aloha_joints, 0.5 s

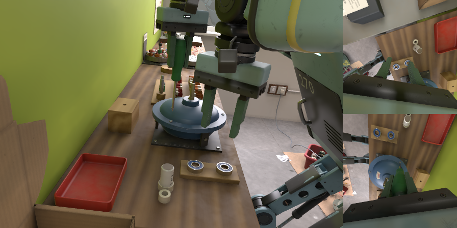R joints 142 1 -96 76 -66 91 -40, 489 57 241, 0 0 -100, 91 41 0, 27. L joints 150 61 -109 127 -74 88 123, 400 268 183, 1 0 -100, 87 -50 1, 45. Torso joints 374. Base. Camera 484 689 387, 1 -91 -42, -99 -5 9
[2.625, 1.070, -1.901, 2.220, -1.290, 1.530, 2.149, 0.41, 2.485, 0.025, -1.670, 1.332, -1.160, 1.584, -0.706, 0.24, 0.374, 0.000, 0.000, 0.000]

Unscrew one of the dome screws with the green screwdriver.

[2.625, 1.069, -1.901, 2.220, -1.290, 1.529, 2.149, 0.41, 2.573, 0.012, -1.795, 1.325, -1.044, 1.496, 0.326, 0.00, 0.374, 0.000, 0.000, 0.000]
